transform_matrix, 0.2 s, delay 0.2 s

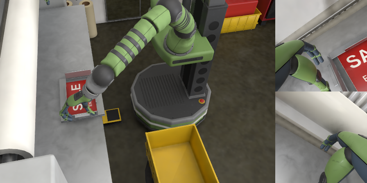R 660 81 1181, 0 0 -100, 100 0 0, 118, tips 15 -28 141, 23 110 144, 6 110 144. L 638 666 1000, 0 0 -100, -100 0 0, 80, tips 15 7 144, 23 -89 144, 6 -88 143. Camera 548 1367 1930, -13 -64 -76, -98 21 -1
right matrix: 0.000 1.000 -0.002 0.660 1.000 0.000 -0.002 0.081 -0.002 -0.002 -1.000 1.181; gripper: 0.118; thumb: 0.015 -0.028 0.141; index: 0.023 0.110 0.144; middle: 0.006 0.110 0.144
left matrix: 0.000 -1.000 -0.002 0.638 -1.000 0.000 -0.002 0.666 0.002 0.002 -1.000 1.000; gripper: 0.080; thumb: 0.015 0.007 0.144; index: 0.023 -0.089 0.144; middle: 0.006 -0.088 0.143

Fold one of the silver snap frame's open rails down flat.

right matrix: 0.000 1.000 0.000 0.660 1.000 0.000 -0.001 0.081 -0.001 0.000 -1.000 1.181
left matrix: 0.000 -1.000 -0.001 0.638 -1.000 0.000 -0.001 0.652 0.001 0.001 -1.000 0.985; thumb: 0.015 0.007 0.143; index: 0.023 -0.089 0.143
